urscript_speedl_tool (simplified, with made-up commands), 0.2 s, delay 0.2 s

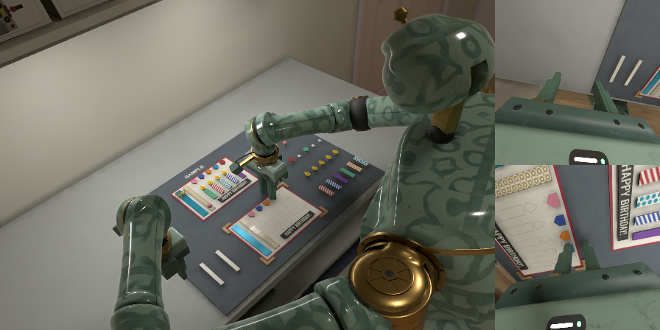R -17 869 840, 0 100 0, -69 0 72, 22. L -228 784 512, 0 100 0, 72 0 69, 60. Base. Camera 893, -6 67 74, 100 8 0

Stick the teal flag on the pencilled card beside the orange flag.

right: speedl(in_tool([-0.025, 0.008, -0.068, -0.01, -0.01, -0.01]), a=5)
right: rq_move(204)
left: speedl(in_tool([0.000, 0.000, 0.000, 0.00, 0.00, 0.00]), a=5)
left: rq_move(116)
set_base([0.000, 0.000, 0.00])
